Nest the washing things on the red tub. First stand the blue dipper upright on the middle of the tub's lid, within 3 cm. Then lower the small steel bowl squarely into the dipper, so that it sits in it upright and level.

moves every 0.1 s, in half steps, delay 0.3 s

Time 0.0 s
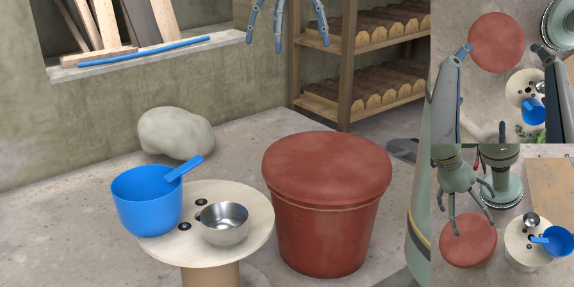C527 R541574530500600500414500449183t500400692i595469692m559581692r441581692l405469692e558477485

hold
R492506494500502500500t500506500i494502500m497495500r503495500l506502500
R481514483500506502500t500512500i489504500m493491500r507491500l511504500
R462526468500514502500t500511500i489503500m493491500r507491500l511503500
R444536453500522504500t500508500i490503500m494491500r506491500l510503500
R431544444502528506500t500505500i490503500m494491500r506491500l510503500
R429548438502532508500t500505500i490503500m494491500r506491500l510503500
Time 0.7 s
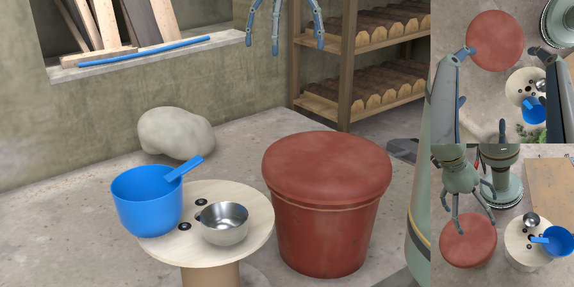C527 R539576528499600500412499452168t500410692i586472692m553573692r447573692l414472692e557476484

R427546442502536508500t500506500i490503500m494491500r506491500l510503500
R429546444502538508500t500508500i490503500m494491500r506491500l510503500
R433546445500536508500t500508500i490503500m494491500r506491500l511503500
R435544445500536508500t500509500i489503500m493491500r507491500l511503500
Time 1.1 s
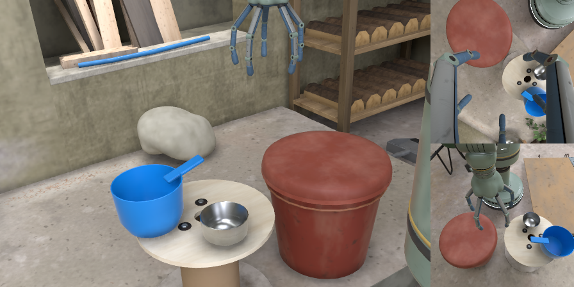C527 R524586516495600501404496471144t500418692i573476692m545562692r455562692l427476692e550477478

R438542449502536508500t500509500i489503500m493491500r507491500l511503500
R441544447501538510500t500509500i489504500m493491500r507491500l511504500
R436542449501538510500t500509500i489504500m493491500r507491500l511504500
R437544447502536508500t500509500i489504500m493490500r507490500l511504500
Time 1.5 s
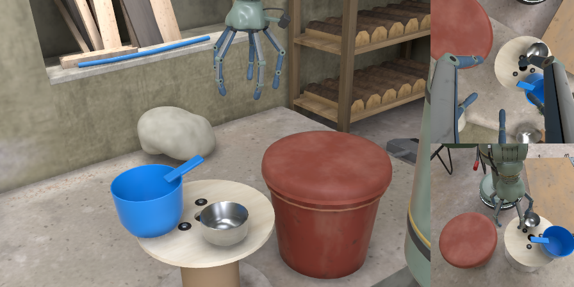C527 R510596505491600503400491498117t500430692i559481692m536550692r464550692l441481692e540481472

R439544447500536508500t500510500i495502500m497496500r503496500l505502500
R436544449501538510500t500510500i495502500m497496500r503496500l505502500
R435548445501538510500t500512500
R431550442502536508500t500505499i491503498m494492498r506492498l509503498
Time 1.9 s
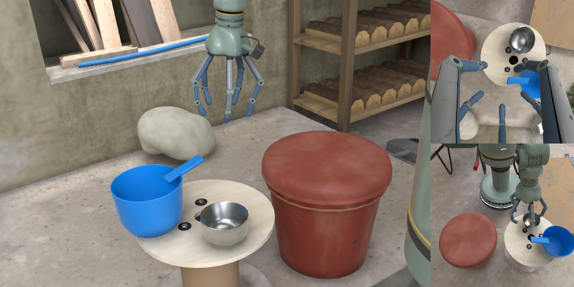C527 R496605494487599508404486524089t500442692i545485692m528538692r472538692l455485692e531486464

R429554440500536508500t500517496i474508493m484478493r516478493l526508493
R427556440501534510500t500501500i499500500m500499500r500499500l500500499
R431558444502530508500t500499501i510497502m506509502r494509502l490497502
R437560447500524506500
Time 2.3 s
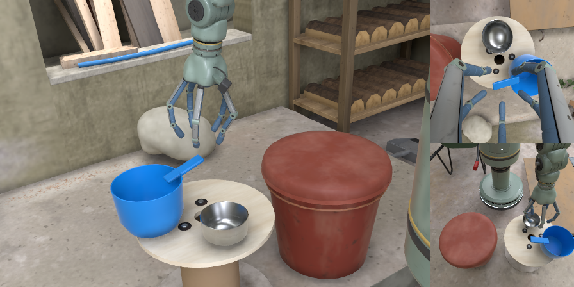C527 R482615483485598512415481549070t500454691i537488690m523531690r477531690l463488690e520494455

R448550459500516506500i506498501
R469540472
R485522487
R494508496
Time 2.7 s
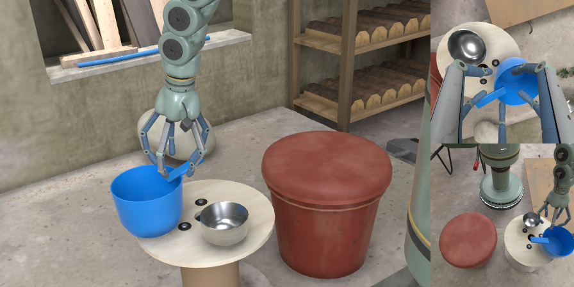C527 R468627472483597516428477565073t500457691i541487691m525534691r475534691l460487691e510507445

hold
hold
R500514500t500503500i497501500m498498500r502498500l502501500
R500528500t500508500i491503500m495493500r505493500l508503500
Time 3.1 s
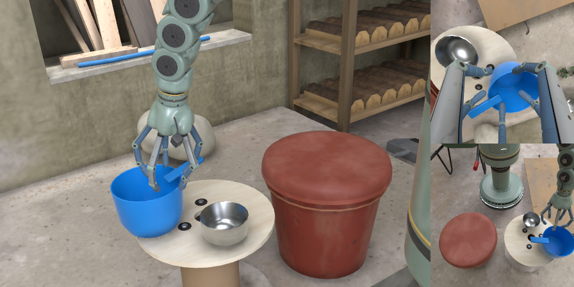C527 R465631469482597516429476566074t500457691i542486692m525535691r475535691l459487691e507513442

R500542500t500503500i495502499m497496500r503496500l505501500
R502546502t500516496i477507494m486481494r514481494l522507494
R502544500t500503500i497501500m499498500r501498500l502501500
R502538498t500502501i501500502m500501502r500501502l499500502
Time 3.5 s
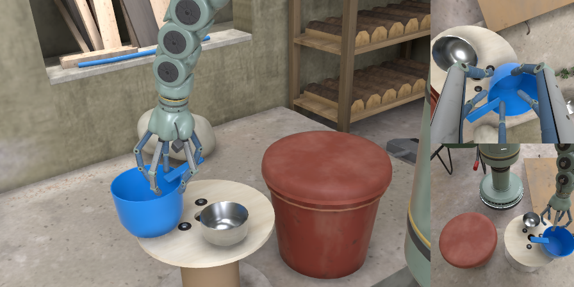C527 R465635469482597516429476566063t500462691i536488692m522531691r478531691l464488691e507515443

R500526500t500497502
R500518502
R500510502
hold
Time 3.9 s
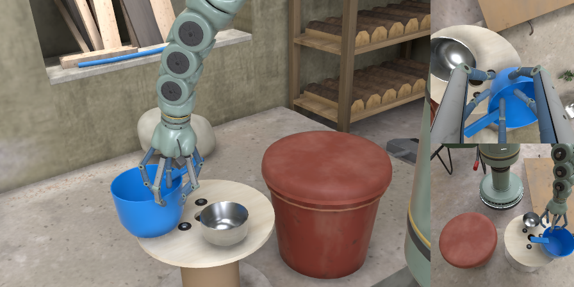C527 R465644469482597516429476566052t500468691i530490691m519526691r481526691l469490691e507524443

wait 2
Rt500504500i495502500m497496500r503496500l505502500
hold
Rt500504500i495502500m497496500r503496500l505502500
Rt500504500i495502500m497496500r503496500l505502500
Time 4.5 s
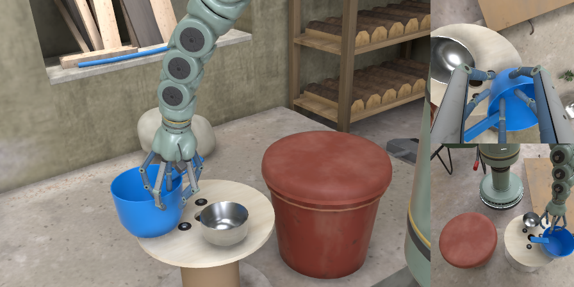C527 R465645469482597516429476566052t500468691i531490692m519526692r481526692l469490692e507526444

Rt500504500i495502500m497496500r503496500l505502500
Rt500504500i495502500m497496500r503496500l505502500
Rt500504500i495502500m497496500r503496500l505502500
Rt500504500i495502500m497496500r503496500l505502500
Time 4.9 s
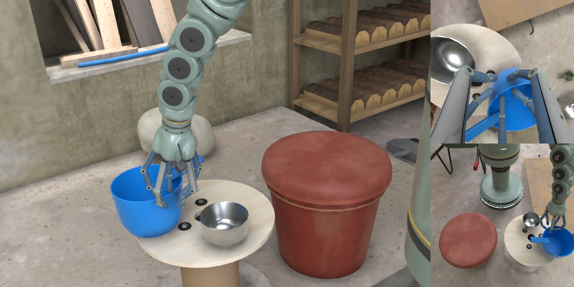C527 R465645469482597516429476566039t500474691i523492692m515520692r485520692l476492692e507526444

Rt500504500i495502500m497496500r503496500l505502500
Rt500504500i495502500m497496500r503496500l505502500
Rt500504500i495502500m497496500r503496500l505502500
Rt500504500i495502500m497496500r503496500l505502500
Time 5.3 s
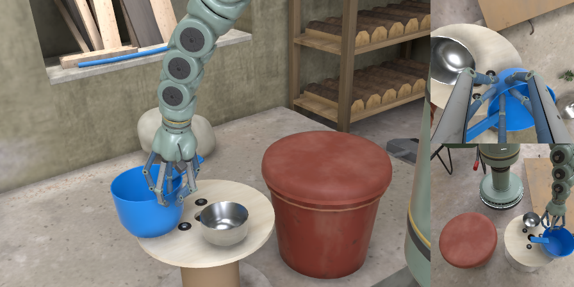C527 R465645469482597516429476566026t500480691i517495692m511515692r489515692l483494692e507526444

Rt500504501i495502500m497496500r503496500l505502500
Rt500504501i495502500m497496500r503496500l505502500
Rt500505500i499500499m499499499r501499499l501500499
Rt500506499
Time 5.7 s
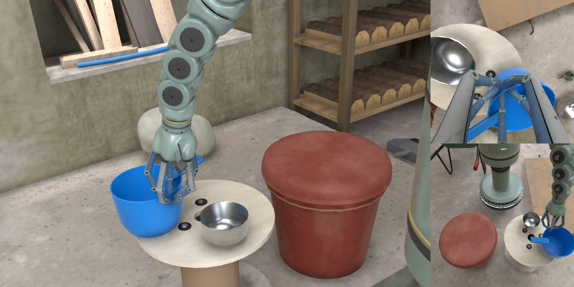C527 R465645469482597516429476566015t500485691i511496692m508510692r492510692l489496692e507526444

Rt500506499r500500499
Rt500505500
Rt500505500
Rt500504498i494502498m496495498r504495498l506502498
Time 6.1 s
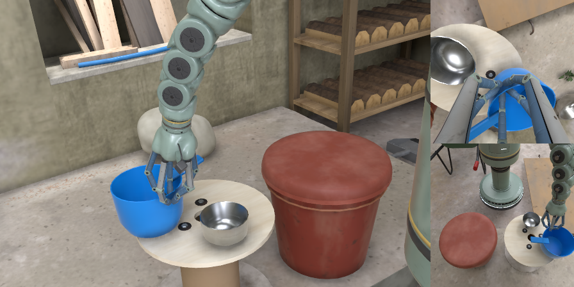C527 R465645469482597516429476566010t500492691i511497692m507510692r493510692l489496692e507526444

Rt500512494i482506492m489484492r511484492l518506492
Rt500520489i471509485m482475485r518475485l529509485
R500494500t500523488i468510482m481474483r519474483l532510482
R500482500l531510483
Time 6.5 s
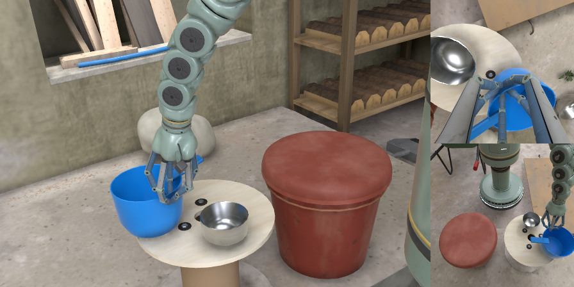C527 R465645469482597516429476566007t500494692i510497691m507509691r494509691l490497691e507526444

R500466500i470510483r518476484
R498450500m482475484
R498444500
R500452500
